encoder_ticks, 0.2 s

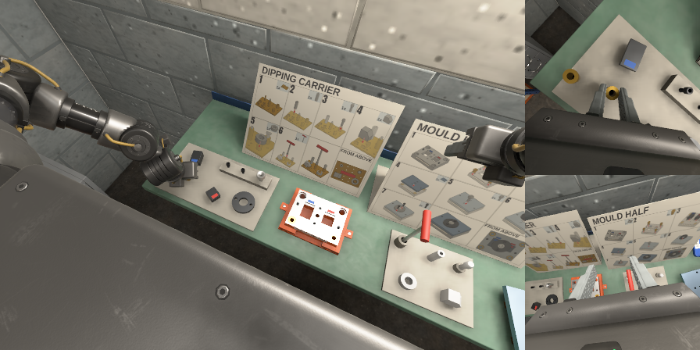R joints 122 28 -117 136 -69 -22 11, 510 -200 364, 57 3 -82, 6 -100 0, 60. L joints 65 63 -117 117 -33 -55 -28, 401 431 41, 40 21 -89, 46 -89 0, 23. Torso joints 910. Base. Head 25 58. Camera 112 29 731, 48 22 -85, 42 -91 0
3439,2367,713,3593,1262,1794,2176,60,2792,2766,718,3374,1667,1422,1729,23,910,0,0,2048,2330,2711

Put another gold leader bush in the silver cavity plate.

3439,2367,713,3594,1262,1794,2176,60,2802,2772,723,3388,1640,1421,1747,11,911,0,0,2048,2328,2711
